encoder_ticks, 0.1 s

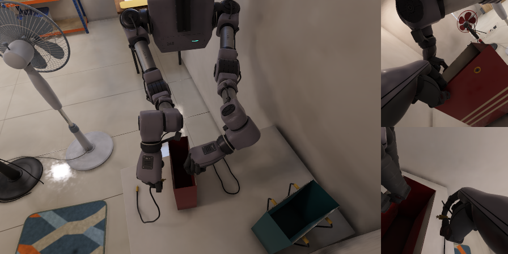R joints 54 -12 65 -19 -85 20, 718 -188 949, 0 3 -100, 96 -27 -1, 0, tips 13 37 108, 21 54 109, 5 45 63, -12 43 56, -28 40 51. L joints 71 -15 36 47 -82 -77, 704 -68 971, 21 -33 -92, 4 94 -33, 0, tips 15 -39 123, 21 -51 125, 5 -52 124, -12 -43 56, -28 -40 50. Torso joints 356. Base. Camera 1022 -123 1615, -61 9 -78, 17 98 -2
2668,1912,2784,1828,1084,2273,0,13,37,108,21,54,109,5,45,63,-12,43,56,-28,40,51,2858,1874,2457,2582,1121,1172,0,15,-39,123,21,-51,125,5,-52,124,-12,-43,56,-28,-40,50,356,0,0,2048

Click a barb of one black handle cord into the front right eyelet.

2667,1901,2779,1798,1082,2309,0,19,54,100,20,33,91,5,44,63,-12,43,56,-27,40,51,2859,1872,2455,2582,1123,1173,0,20,-72,106,20,-35,117,5,-38,115,-12,-43,56,-27,-40,51,356,0,0,2048
